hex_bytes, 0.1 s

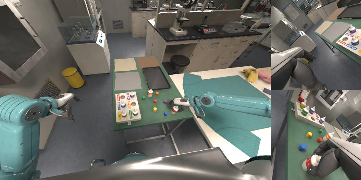R 282 581 310, 0 100 0, -81 0 58, 28, tips 15 23 124, 22 66 126, 4 66 125. L -298 408 217, 0 100 0, 14 0 -99, 96, tips 15 12 123, 21 -106 124, 4 -106 125. Base. Head -8 50. Camera 1428, 0 77 64, 100 0 0

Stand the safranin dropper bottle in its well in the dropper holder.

8008007C0800800800DBA800800800800800800800800800800800800800800800000800800800800800800800800800800800800800800
